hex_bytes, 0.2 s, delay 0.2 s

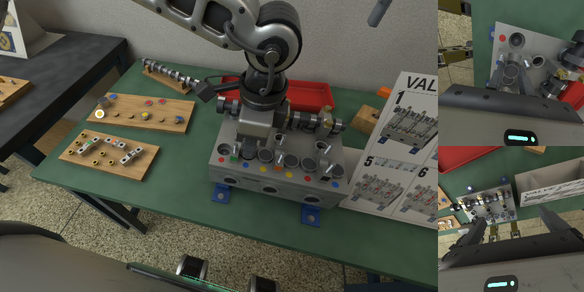R 279 112 296, 0 100 0, 97 0 -25, 110. L 63 319 240, 0 100 0, 25 0 97, 31. Base. Head 14 53. Camera 462, 0 80 60, 100 0 0

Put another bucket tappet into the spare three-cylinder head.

8008008008008008000008007FE846800800800FF1800800800800800
